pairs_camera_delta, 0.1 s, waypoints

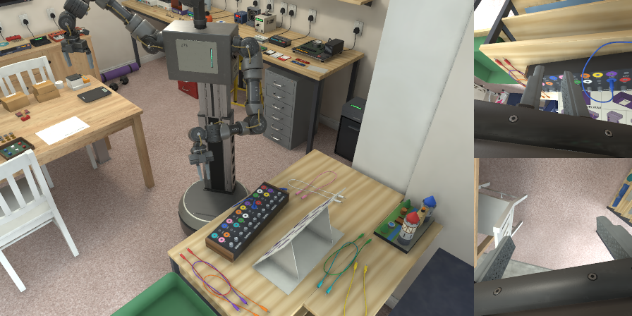R -757 -450 1770, 2 79 62, 97 13 -20, 110. L -153 93 1746, 18 98 8, 95 -19 24, 25. Base. Camera 2115, -2 -79 -62

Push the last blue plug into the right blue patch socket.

L: position x=+4 y=+0 z=+0 rotation rx=-0.1 ry=+0.6 rz=-0.4 | base forward=+0 left=+0 turn_left=+0.0
